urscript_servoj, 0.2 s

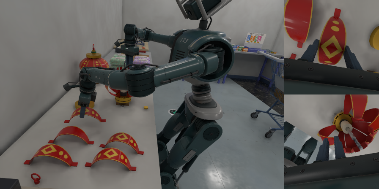R joints 93 43 -81 118 -83 98 26, 385 -142 1047, 0 0 -100, 76 -65 0, 14. L joints 79 33 -93 80 78 -64 56, 578 153 885, 23 -14 -96, 11 -98 17, 61. Torso joints 418. Base. Camera 322 871 1319, -3 -91 -41, -100 0 8
servoj([1.6201, 0.7449, -1.4187, 2.0517, -1.4530, 1.7139, 0.4500]) # right
rq_move(222) # right
servoj([1.3852, 0.5846, -1.6286, 1.3881, 1.3630, -1.1237, 0.9754]) # left
rq_move(114) # left
set_torso([0.418])
set_base([0.000, 0.000, 0.0000])

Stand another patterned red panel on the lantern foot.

servoj([1.6413, 0.6199, -1.4232, 1.9654, -1.4466, 1.7183, 0.6609]) # right
servoj([1.3216, 0.6810, -1.5388, 1.4713, 1.4715, -1.0617, 1.1172]) # left
rq_move(125) # left
set_base([0.000, 0.000, -0.0001])
